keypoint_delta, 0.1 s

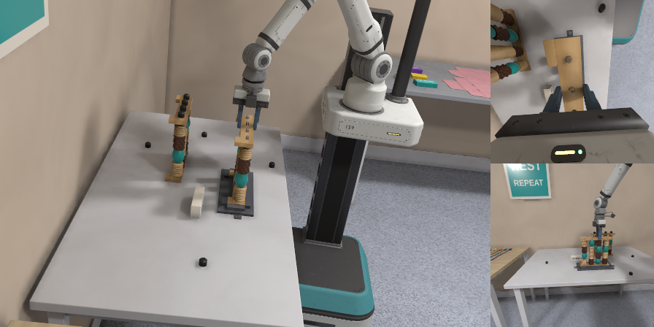R 90 676 1581, -1 100 1, 100 1 -1, 40. Base. Camera 916, 6 46 89, 99 -12 0

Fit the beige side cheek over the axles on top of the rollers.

R500500499482500502518501501
